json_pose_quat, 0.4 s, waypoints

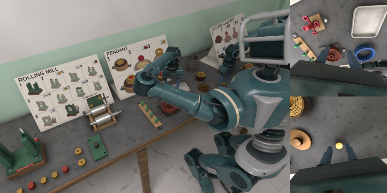R 305 -152 35, 0 -1 -100, -1 -100 1, 41. L 383 200 85, -15 10 -98, -50 -87 -1, 56. Base. Camera -256 700 748, 66 -34 -67, -50 -87 -6
{"right": {"position": [0.305, -0.152, 0.035], "rotation": [0.003, 1.000, -0.003, 0.001], "gripper": 0.041}, "left": {"position": [0.383, 0.200, 0.085], "rotation": [0.027, -0.962, 0.258, 0.084], "gripper": 0.056}, "base": [0.000, 0.000, 0.000]}

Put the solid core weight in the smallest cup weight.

{"right": {"position": [0.304, -0.152, 0.024], "rotation": [0.002, 1.000, -0.003, 0.002]}}
